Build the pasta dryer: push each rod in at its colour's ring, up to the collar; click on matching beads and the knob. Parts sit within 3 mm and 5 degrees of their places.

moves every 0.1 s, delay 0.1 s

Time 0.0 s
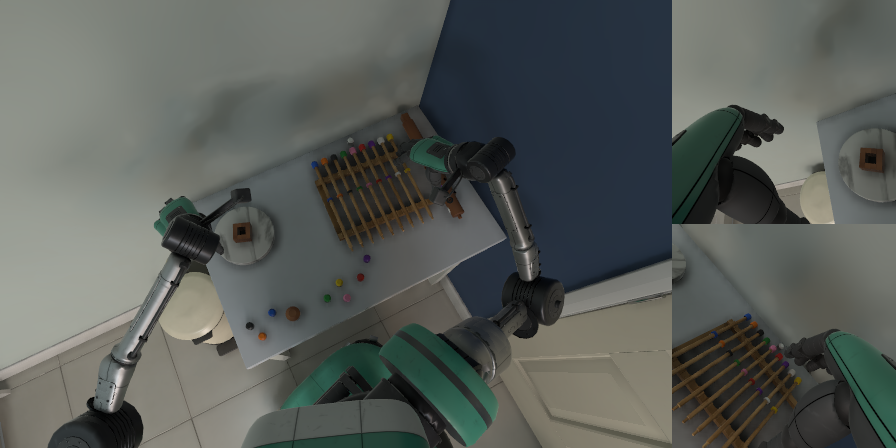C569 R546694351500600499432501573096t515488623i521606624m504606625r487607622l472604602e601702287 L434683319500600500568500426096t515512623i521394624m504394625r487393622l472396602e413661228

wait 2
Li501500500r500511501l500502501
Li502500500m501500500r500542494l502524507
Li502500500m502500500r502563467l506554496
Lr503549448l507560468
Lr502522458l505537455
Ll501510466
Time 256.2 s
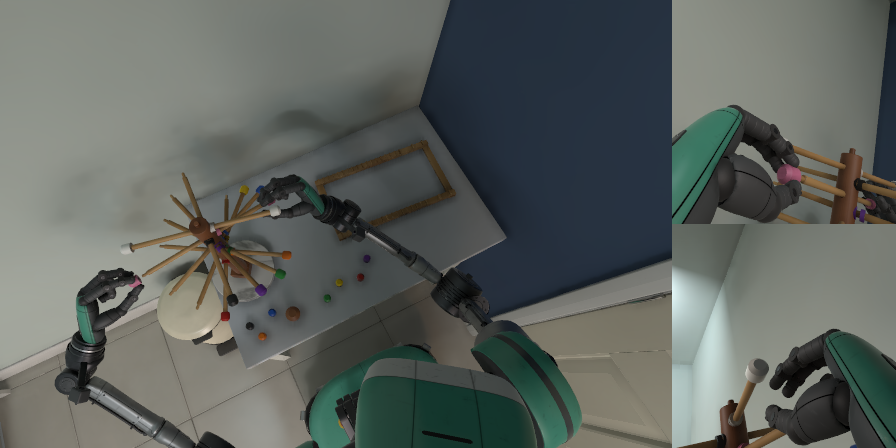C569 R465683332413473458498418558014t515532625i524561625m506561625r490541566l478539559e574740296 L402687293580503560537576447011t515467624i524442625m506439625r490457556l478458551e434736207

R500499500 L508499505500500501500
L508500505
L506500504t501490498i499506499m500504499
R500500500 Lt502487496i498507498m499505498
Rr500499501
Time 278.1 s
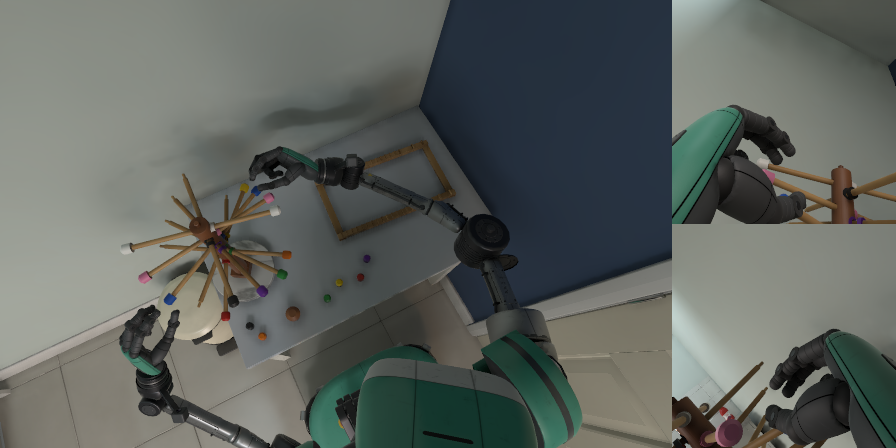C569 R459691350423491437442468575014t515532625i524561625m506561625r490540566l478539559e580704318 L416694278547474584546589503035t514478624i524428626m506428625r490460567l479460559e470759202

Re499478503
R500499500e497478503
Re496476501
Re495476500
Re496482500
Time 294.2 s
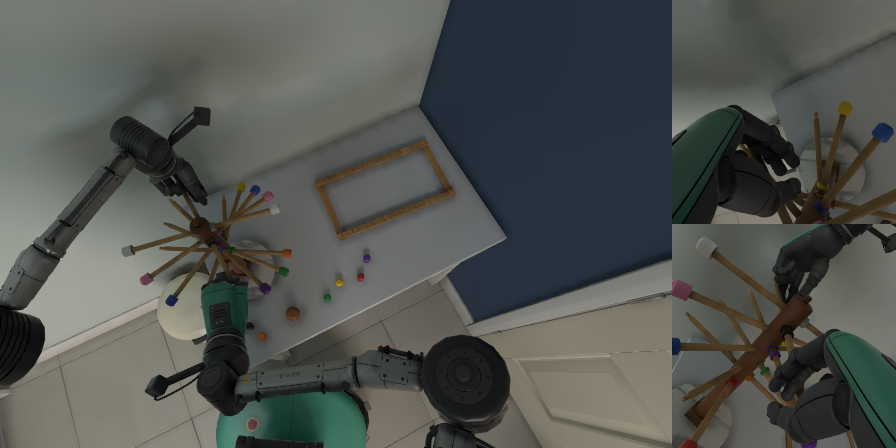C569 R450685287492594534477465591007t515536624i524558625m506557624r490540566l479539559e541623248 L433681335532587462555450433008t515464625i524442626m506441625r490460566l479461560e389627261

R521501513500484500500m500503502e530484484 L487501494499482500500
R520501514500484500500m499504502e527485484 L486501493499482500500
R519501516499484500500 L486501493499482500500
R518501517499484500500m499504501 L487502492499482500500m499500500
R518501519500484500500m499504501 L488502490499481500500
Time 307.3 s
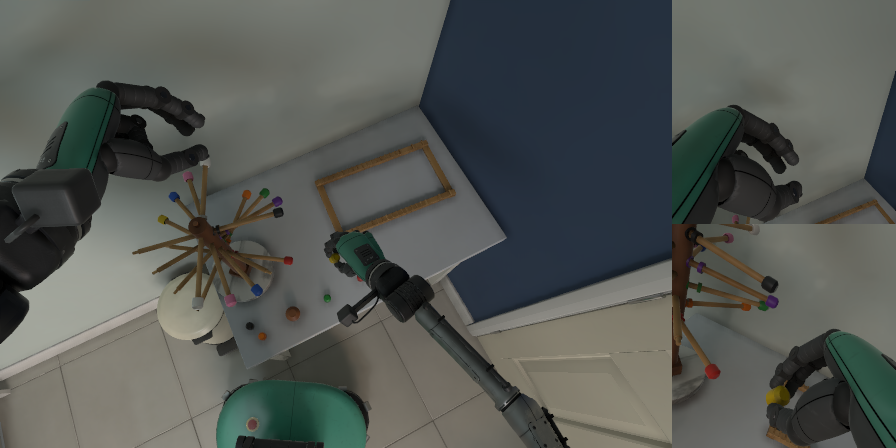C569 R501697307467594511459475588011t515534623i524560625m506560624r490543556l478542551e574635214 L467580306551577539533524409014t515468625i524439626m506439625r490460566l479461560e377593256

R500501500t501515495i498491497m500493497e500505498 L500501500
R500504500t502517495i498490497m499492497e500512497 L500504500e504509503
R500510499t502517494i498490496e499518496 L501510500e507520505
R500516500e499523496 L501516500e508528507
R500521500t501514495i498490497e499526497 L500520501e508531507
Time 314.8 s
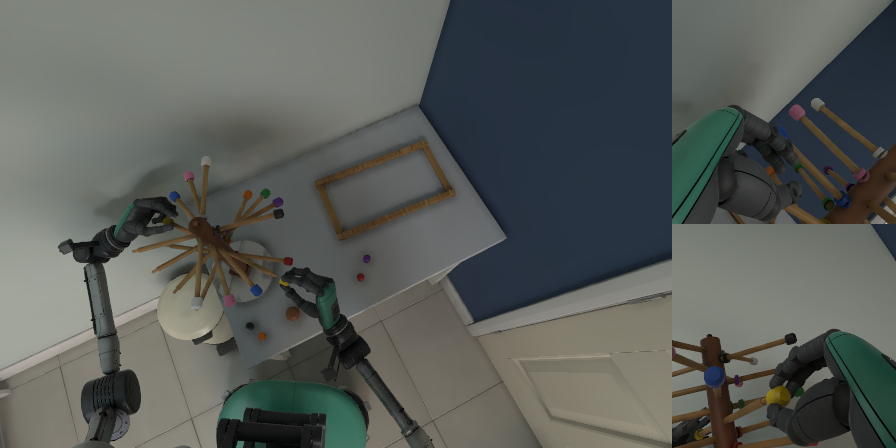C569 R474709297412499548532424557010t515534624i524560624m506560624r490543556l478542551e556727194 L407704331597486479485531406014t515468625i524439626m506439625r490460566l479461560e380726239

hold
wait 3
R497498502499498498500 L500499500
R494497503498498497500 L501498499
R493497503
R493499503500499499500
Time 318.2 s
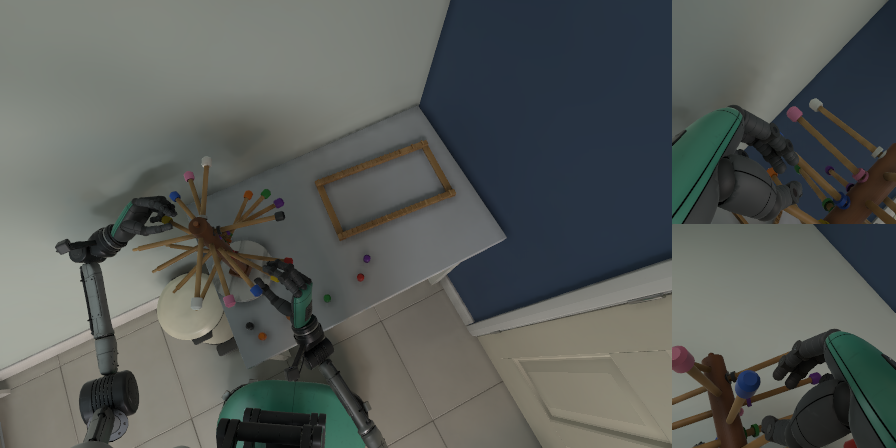C569 R463703300422480559552427544036t515522625i524572625m506572625r490540565l478539560e534738193 L408702331597489480485532407014t515468625i524439626m506439625r490459565l479461560e380726239

R490501504 L510501495
R488501505 L512502495
R487502506r501499504 L514502494r500500504
R487502505500498501500r501498506
R489502504
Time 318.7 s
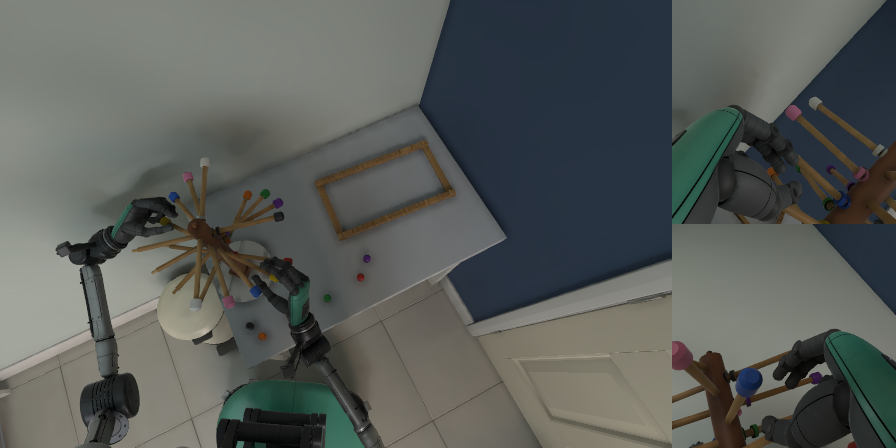C569 R461703301422481560552426543036t515522625i524572625m506572625r490542560l478539560e532739194 L408702330598491482486533407014t515468625i524439626m506439625r490458561l478461560e380727238

R492502502r500497508 L511502497r500502507
R495502500r500497509 L508502499
R497501498r500498509 L506501500r501502508
R499500498 L504501500
R500500499r499499507 Lr500502508
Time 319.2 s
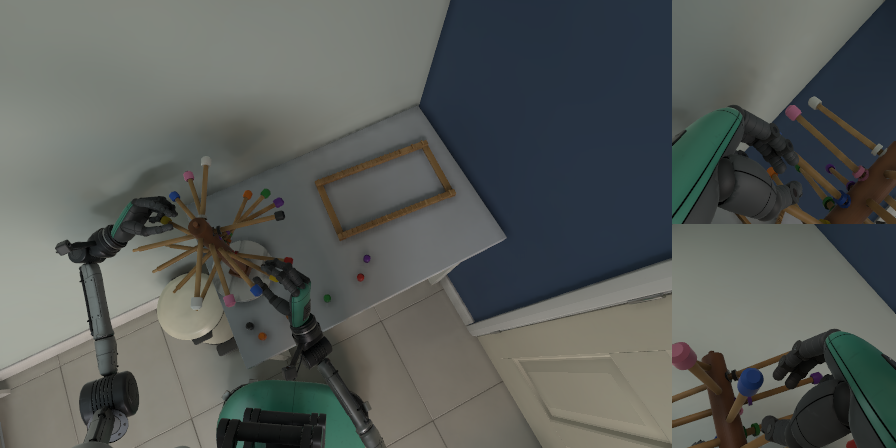C569 R462703300422481559551426544036t515522625i524572625m506572625r491540565l479539560e533739193 L408702331598491481485533407014t515468625i524439626m506439625r490459564l478461560e380726238

L504500498r500502508
R499500500 L503500499
L503500499r500501505
R498499500 L503500499r500501504
R499499499 L502500499
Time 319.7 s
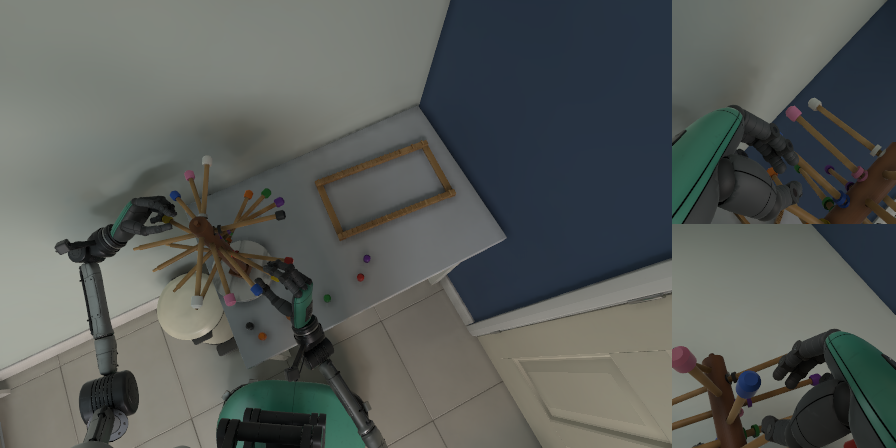C569 R463703300422480559552427544036t515522625i524572625m506572625r490539568l479539560e534738193 L407702331598490480485532407014t515468625i524439626m506439625r491461569l479461560e380726239

R504500497r501500503 L499500501
R511500494r501500502 L493500504r500500502
R521499490r500501498 L485499508r500500499
R526499487r500501496 L479499510r500499496
R518499490r500501496 L485500507
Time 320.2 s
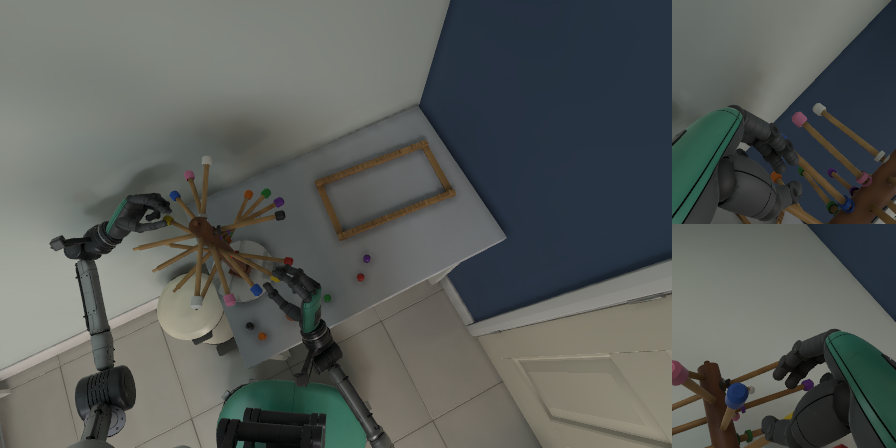C569 R469703296421480558552427544036t515522625i524572625m506572625r490539569l479539560e538737190 L403702334597489480484532407014t515468625i524439626m506439625r491462571l479461560e378724241

R507500496r500500498 Lr500498496
Rr500501499
hold
hold
hold
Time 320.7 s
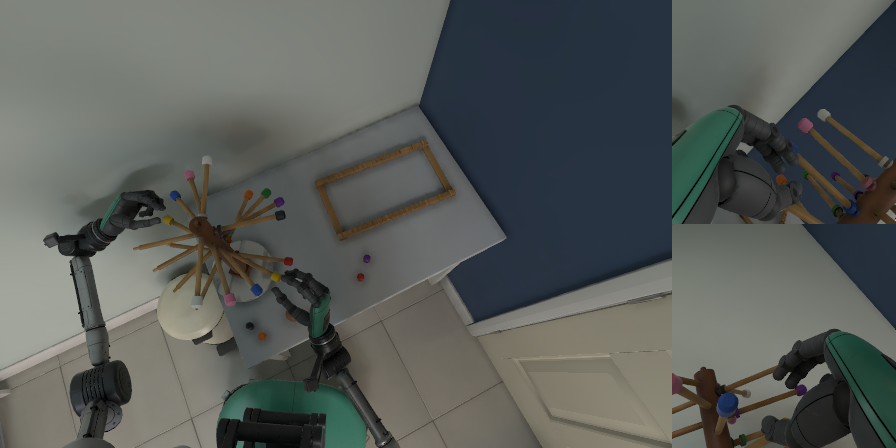C569 R472703295421480558552427544036t515522625i524572625m506572625r490540566l479539560e543735187 L401702335597489480484532407014t515468625i524439626m506439625r491460567l479461560e377721244

hold
hold
hold
hold
hold
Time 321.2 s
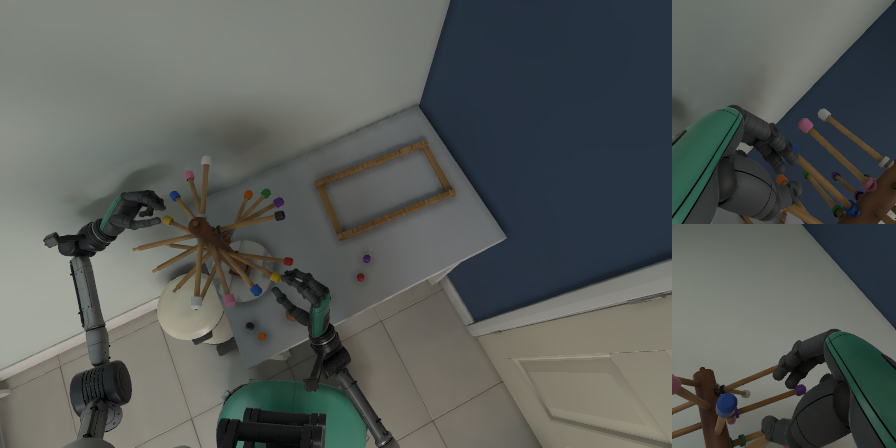C569 R472703295421480558552427544036t515522625i524572625m506572625r490541566l479539560e542735187 L401702335597489480484532407014t515468625i524439626m506439625r491460567l479461560e377721244

hold
hold
hold
hold
hold
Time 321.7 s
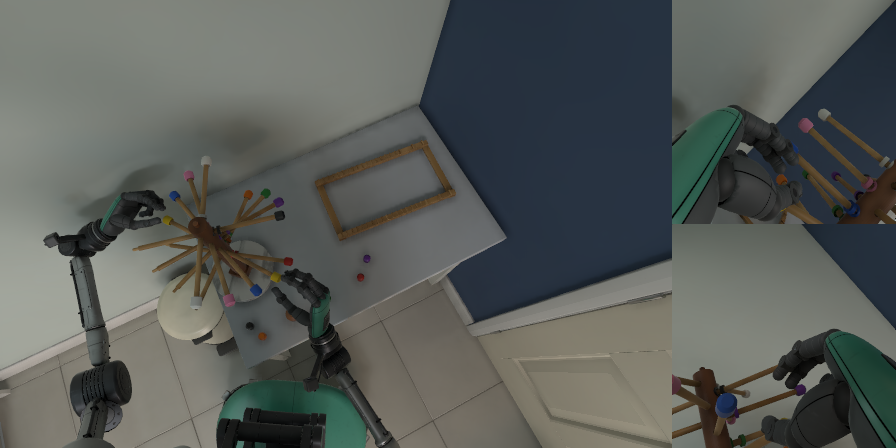C569 R472703295421480558552427544036t515522625i524572625m506572625r490541566l479539560e542735187 L401702335597489480484532407014t515468625i524439626m506439625r491460567l479461560e377721244

hold
hold
hold
R494499503500501500500 L507499497
R488499505 L514499494500501500500
R485500506 L518500493500502500500
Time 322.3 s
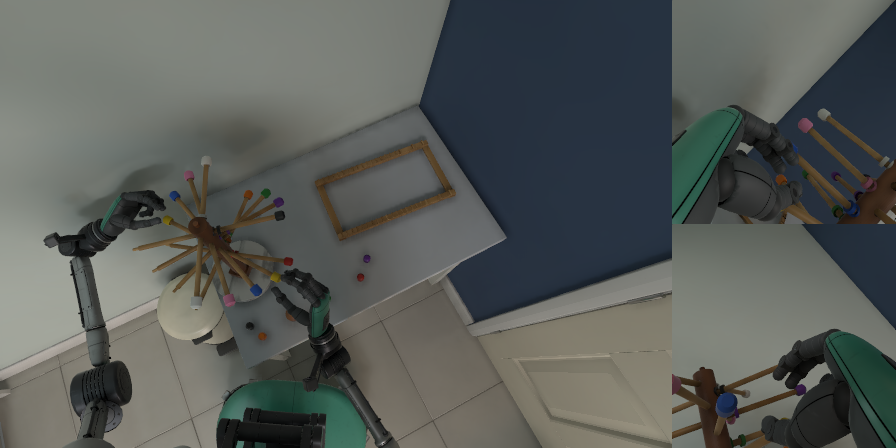C569 R472703295421480559552427544036t515522625i524572625m506572625r490541566l479539560e541736188 L402702334597489480484532407014t515468625i524439626m506439625r491460567l479461560e377722243

R485500506500501500500 L517500494
R485500506 L511500496
R486500506 L504499498
R489499505 L502500498
R492500504 L504500498
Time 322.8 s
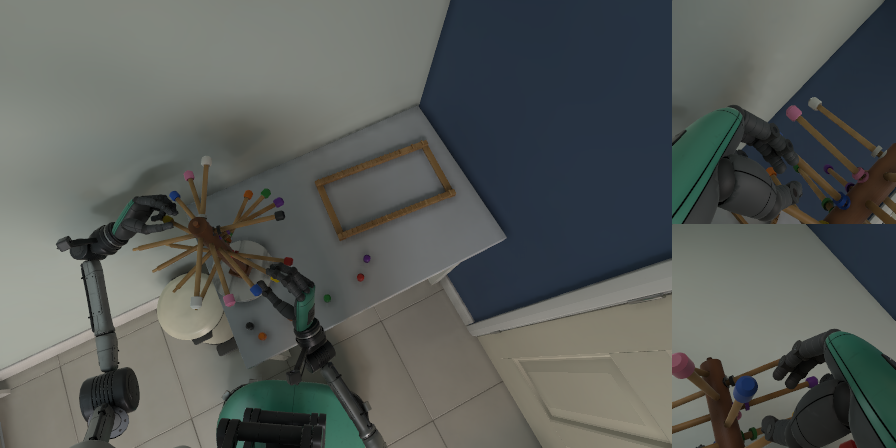C569 R464703298422479559553427543036t515522625i524572625m506572625r490541566l479539560e534738191 L408702332597489479483532407014t515468625i524439626m506439625r491460567l479461560e380725240

R495500503 L504500497
R496500503r500499501 L504500496r499500501
hold
R498500502 L503500497
R499501501 L503500498
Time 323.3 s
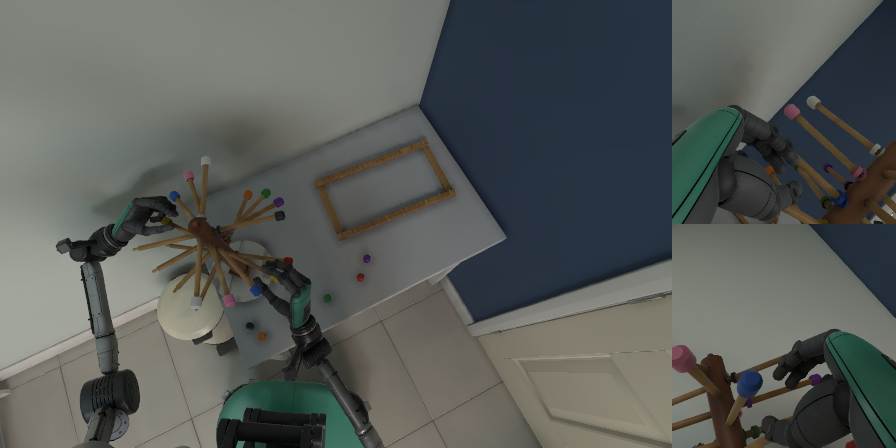C569 R462703300422480560552426543036t515522625i524572625m506572625r490541564l479539560e532739193 L408702331597490479483532407014t515468625i524439626m506439625r490459564l479461560e380726239

R499500500r499499503 L502500499r500501503
R500500499 L501500500
R501500498r500499503 L500500501r500501504
R506500497 L496500503
R512500494r500500502 L491500505
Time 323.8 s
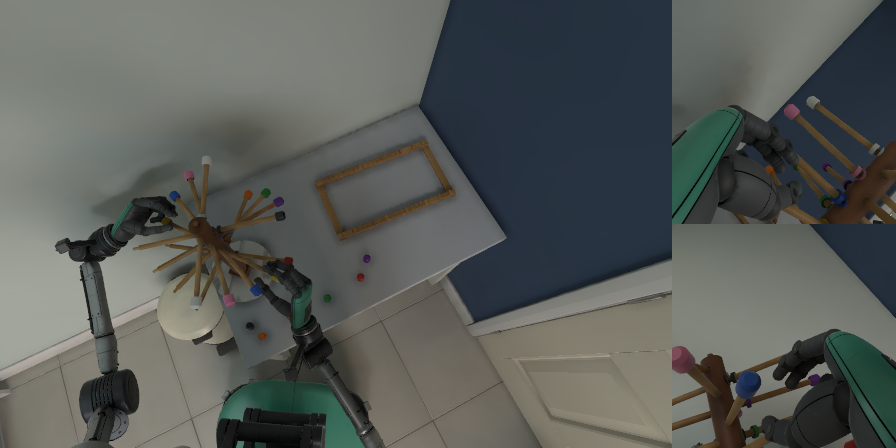C569 R463703300422480560552427543036t515522625i524572625m506572625r490540566l478539560e533739192 L408702331597490479483532407014t515468625i524439626m506439625r490460566l478461560e380726239

R521499489r500501500 L484499508r500499500
R526499486 L480499510r500500499
R519499490r500500499 L485499507
R507500496r500500499 L494500503r500500498
hold
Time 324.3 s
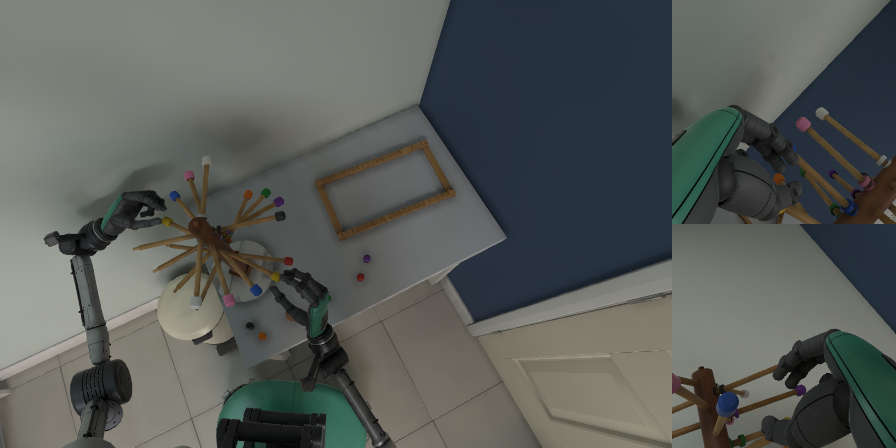C569 R472703295422480560552427544036t515522625i524572625m506572625r490540567l479539560e541736187 L401702335597489478483532407014t515468625i524439626m506439625r490460567l479461560e377721244

Lr500499499
hold
hold
L500499499
L500499499
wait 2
L491498485499492505500t500505500i500495500m500495500
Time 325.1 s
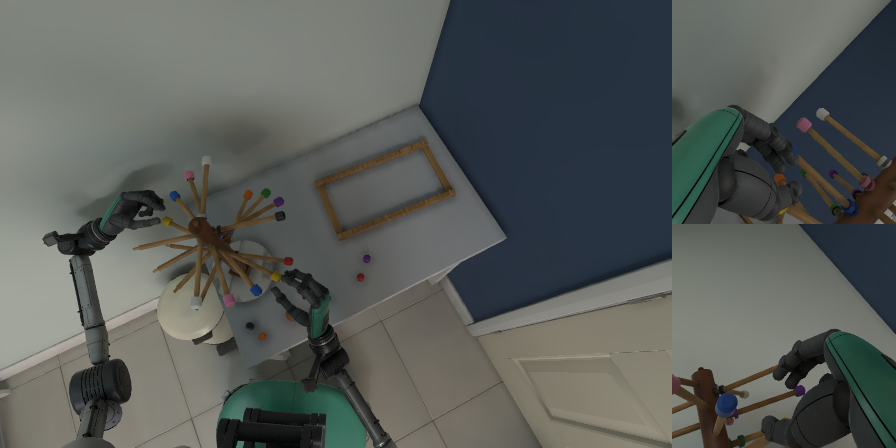C569 R472703295422480559552427544036t515522625i524572625m506572625r490540566l479539560e541736187 L401702335597489478483532407014t515468625i524439626m506439625r490460566l479461560e377721244

L482497470498484511500t500507500i500493500m500493500
L479499460497481514500
L482502458496481515500
L488511457494484516500
L493519456492487518500e484504436
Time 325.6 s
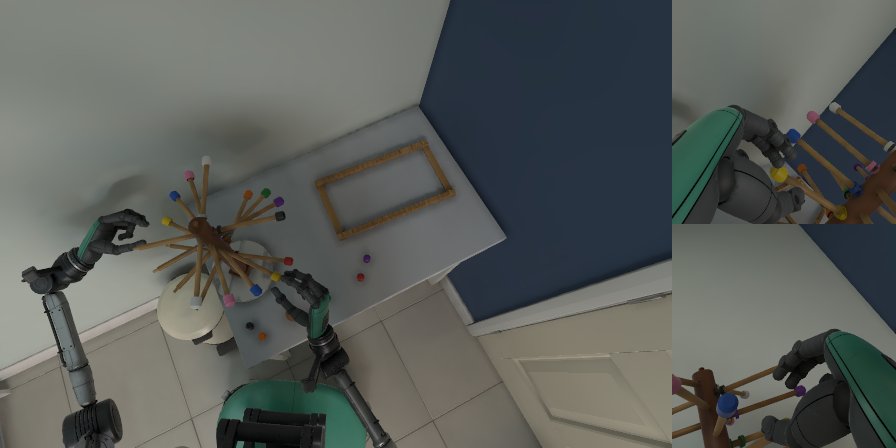C569 R472703294422480559552427543036t515522625i524572625m506572625r490540566l479539560e541736187 L393703323600505501499527404027t515474625i524432626m506432625r490460566l479461560e370731220

L500526459491492518500e487498443
L506531462491497516500
L512535467492502515500
L517537471492505515500
L523537475493508515500
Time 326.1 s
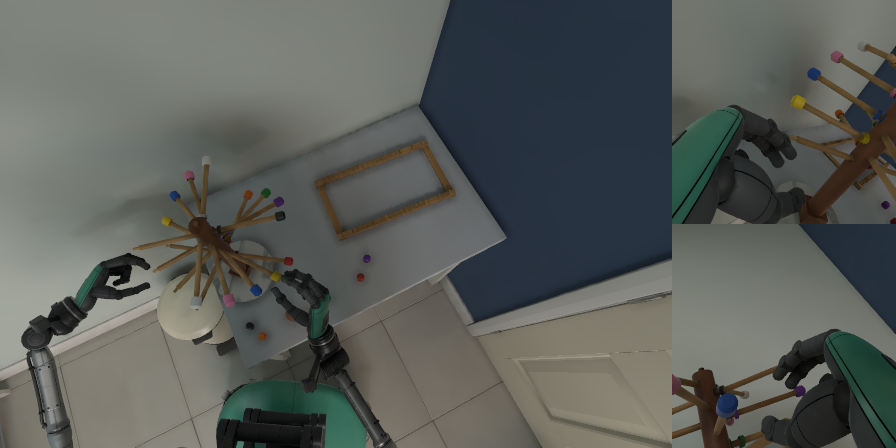C569 R472703294422480559552427543036t515522625i524572625m506572625r490540566l479539560e541735187 L392718301591539514509513401028t515474625i524432626m506432625r490460566l479461560e365731192

L526537477494510514500
L530536479496513514500
L533534481497514514500
L537531483498515515500
L540528484500516516500
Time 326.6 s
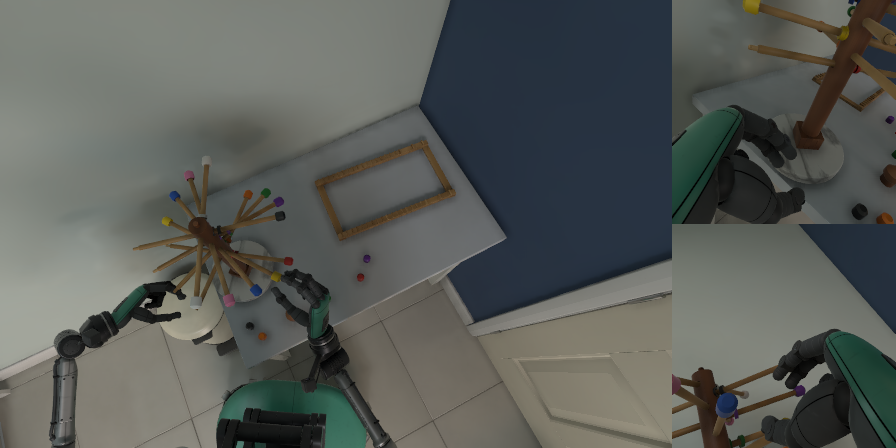C569 R472703295422480560552427543036t515522625i524572625m506572625r490540566l479539560e541735187 L406739288578562493488504401028t515474625i524432626m506432625r490460566l479461560e363729185

L544523486502517516500
L547517487504517517500
L548510488506517517500
L549503488508516517500
L549496489510514518500e511508532
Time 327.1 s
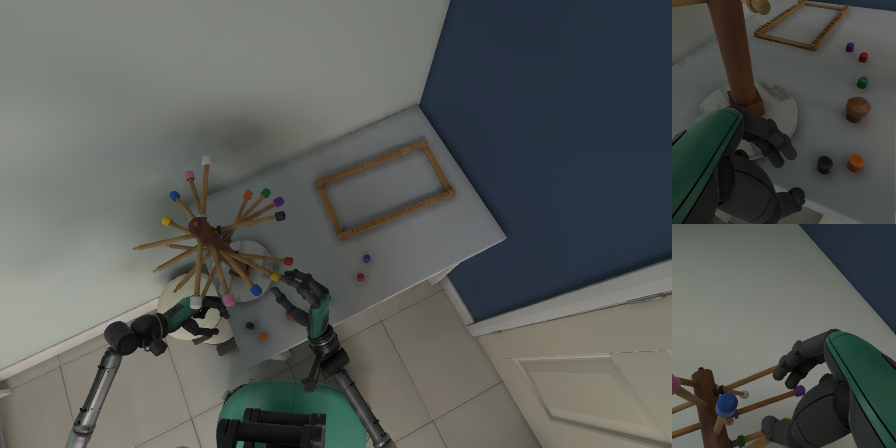C569 R472703295422480560552427543036t515522625i524572625m506572625r490540566l479539560e541735187 L429751280551583476458500409028t515474625i524432626m506432625r490460566l479461560e360728194

L547491491511513517500e517510534
L536497493508509512500
L523507494505505507500
L510509496
L503504498
